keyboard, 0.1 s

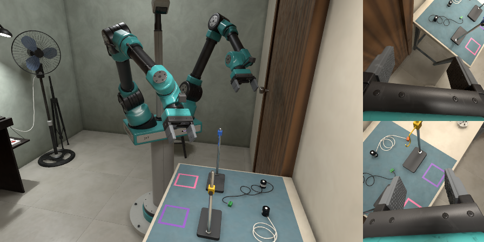R 7 323 700, 27 64 -72, -88 -14 -45, 69. L 325 240 1114, 22 64 -73, -95 -2 -30, 94. Camera 573, 0 35 94, 100 -1 0

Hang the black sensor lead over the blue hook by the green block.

R> d16 f12 s7 i2 e1 j3 x4
